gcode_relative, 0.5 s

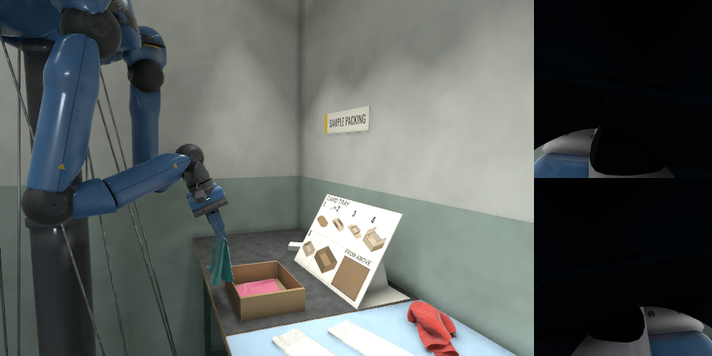R 336 -79 225, 35 6 -93, 92 17 36, 3. L 318 13 224, 35 6 -93, -92 -17 -36, 4. Base. Camera 369 -953 462, 11 99 -10, 99 -11 -1

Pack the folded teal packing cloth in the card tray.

T1 G91 G1 X-10.2 Y-2.2 Z-36.9 A-0.3 B0.9 C0.1 S3.0
T2 G91 G1 X-10.4 Y-1.6 Z-37.0 A-0.2 B1.1 C0.2 S0.0
